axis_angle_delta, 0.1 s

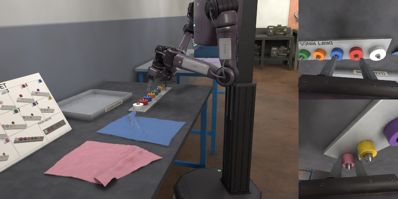R 272 -347 830, 22 -53 -82, 93 38 0, 29. L 379 -10 900, 29 -18 -94, 53 85 0, 58. Base. Camera 517 1521 1280, -8 -96 -28, -100 9 -3

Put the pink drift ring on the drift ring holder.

right position: 0.0 0.0 0.0; rotation: 0.33 -0.94 0.12 0.1; gripper: 4.4
left position: 0.0 0.0 0.0
base: 0.0 0.0 0.0
